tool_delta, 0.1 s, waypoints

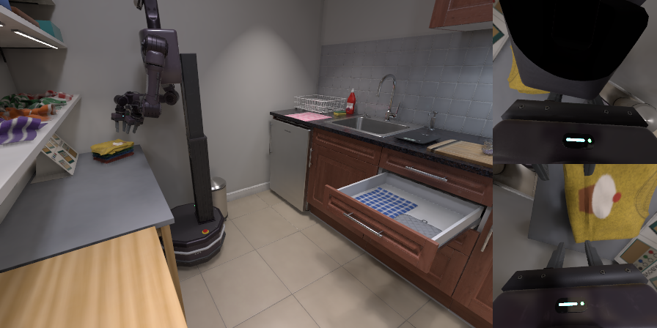R -906 419 1653, -19 98 -5, -51 -14 -85, 38. L -806 416 1594, -49 86 15, 51 14 85, 39. Base. Camera 1356, -1 39 92, 100 2 0

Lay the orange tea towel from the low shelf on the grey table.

R502501498 L498498498500500500500 B469577530
